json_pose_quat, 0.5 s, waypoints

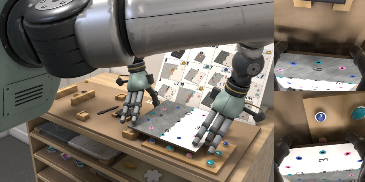R 500 -336 48, 0 26 -97, -100 2 0, 92, tips 0 -57 146, 23 91 138, 0 52 148, -23 93 137. L 497 -90 50, -1 -26 -97, 100 0 -1, 106, tips 0 62 145, 23 -101 131, 0 -61 147, -23 -101 131. Base. Camera -210 -577 465, 75 56 -36, 59 -80 -1
{"right": {"position": [0.500, -0.336, 0.048], "rotation": [0.094, -0.695, 0.707, 0.093], "gripper": 0.092, "thumb": [0.000, -0.057, 0.146], "index": [0.023, 0.091, 0.138], "middle": [0.000, 0.052, 0.148], "ring": [-0.023, 0.093, 0.137]}, "left": {"position": [0.497, -0.090, 0.050], "rotation": [0.090, 0.701, 0.701, -0.094], "gripper": 0.106, "thumb": [0.000, 0.062, 0.145], "index": [0.023, -0.101, 0.131], "middle": [0.000, -0.061, 0.147], "ring": [-0.023, -0.101, 0.131]}, "base": [0.000, 0.000, 0.000]}

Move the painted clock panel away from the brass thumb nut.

{"right": {"position": [0.500, -0.334, 0.046], "rotation": [0.090, -0.695, 0.708, 0.093], "gripper": 0.103, "thumb": [0.000, -0.061, 0.145], "index": [0.023, 0.098, 0.133], "middle": [0.000, 0.059, 0.147], "ring": [-0.023, 0.100, 0.132]}, "left": {"position": [0.497, -0.094, 0.048], "rotation": [0.094, 0.697, 0.704, -0.098], "gripper": 0.108, "thumb": [0.000, 0.065, 0.146], "index": [0.023, -0.103, 0.129], "middle": [0.000, -0.062, 0.147], "ring": [-0.023, -0.103, 0.129]}}
